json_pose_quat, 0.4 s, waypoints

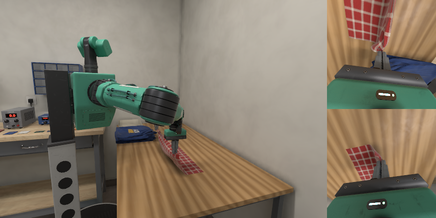R 387 -393 124, -1 1 -100, -96 29 1, 3. L 522 29 125, 0 0 -100, -96 29 0, 2. Base. Camera -98 -1018 477, 54 83 -15, 84 -55 1
{"right": {"position": [0.387, -0.393, 0.124], "rotation": [0.001, 0.595, -0.804, -0.005], "gripper": 0.003}, "left": {"position": [0.522, 0.029, 0.125], "rotation": [0.001, 0.597, -0.802, -0.003], "gripper": 0.002}, "base": [0.000, 0.000, 0.000]}

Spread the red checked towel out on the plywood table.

{"right": {"position": [0.426, -0.406, 0.124], "rotation": [0.020, 0.595, -0.803, -0.030], "gripper": 0.002}, "left": {"position": [0.564, 0.017, 0.124], "rotation": [0.019, 0.597, -0.802, -0.028], "gripper": 0.000}, "base": [0.000, 0.000, -0.001]}
